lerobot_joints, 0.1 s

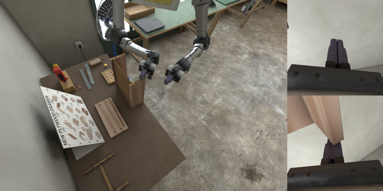R joints 25 1 -66 87 -67 -77 84, 521 52 1115, 98 -18 2, 18 98 1, 0. L joints -3 25 -16 110 40 -10 -16, 518 198 1121, 90 -43 0, 43 90 0, 0. Torso joints 582. Base. Camera 1007 170 1700, -52 -10 -85, -27 96 5
{"right_j1.pos": 24.5, "right_j2.pos": 0.8, "right_j3.pos": -65.9, "right_j4.pos": 86.8, "right_j5.pos": -66.8, "right_j6.pos": -76.7, "right_j7.pos": 84.2, "right_grip.pos": 0, "left_j1.pos": -2.7, "left_j2.pos": 24.9, "left_j3.pos": -15.7, "left_j4.pos": 110.1, "left_j5.pos": 40.2, "left_j6.pos": -9.9, "left_j7.pos": -16.5, "left_grip.pos": 0, "t1.pos": 582.5, "forward.pos": 0.0, "left.pos": 0.0, "turn_left.pos": 0.0}

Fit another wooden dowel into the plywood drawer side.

{"right_j1.pos": 24.0, "right_j2.pos": 1.0, "right_j3.pos": -66.1, "right_j4.pos": 86.1, "right_j5.pos": -66.5, "right_j6.pos": -76.6, "right_j7.pos": 84.8, "right_grip.pos": 0, "left_j1.pos": -3.0, "left_j2.pos": 24.8, "left_j3.pos": -15.5, "left_j4.pos": 110.5, "left_j5.pos": 40.1, "left_j6.pos": -10.3, "left_j7.pos": -16.4, "left_grip.pos": 5, "t1.pos": 581.2, "forward.pos": 0.0, "left.pos": 0.0, "turn_left.pos": 0.0}
